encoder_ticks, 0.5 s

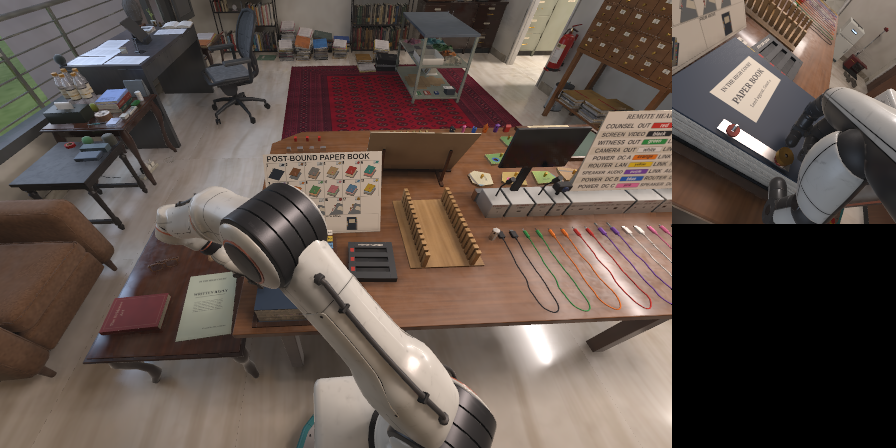R joints -49 44 82 -54 102 118, 490 341 83, 0 0 -100, -4 -100 0, 30, tips 23 31 157, 23 102 158, 9 62 105, -14 57 94, -30 55 85. Torso joints 504. Base. Camera 21 152 802, 68 -5 -73, -8 -100 0
1492,2545,2984,1435,3211,3387,30,23,31,157,23,102,158,9,62,105,-14,57,94,-30,55,85,504,0,0,2048

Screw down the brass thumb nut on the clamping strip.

1459,2605,2875,1415,3286,3355,29,23,31,157,23,102,158,9,62,105,-14,57,94,-30,55,85,504,0,0,2048
